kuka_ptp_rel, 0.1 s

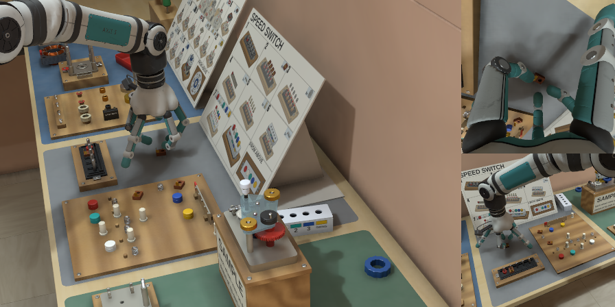R joints -35 77 40 0 63 69, 659 423 825, 0 0 -100, 83 -56 0, 31, tips 0 -24 133, 110 -35 132, 14 19 133, -14 19 133, -112 -36 129. Torso joints 720. Camera 335 -1027 1642, 28 82 -50, 93 -35 -6

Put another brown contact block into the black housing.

PTP_REL {A1 -0.03, A2 0.76, A3 -0.51, A4 0.00, A5 -0.26, A6 0.03}
SET_index({index_x -1.4, index_y 0.0, index_z 1.4})
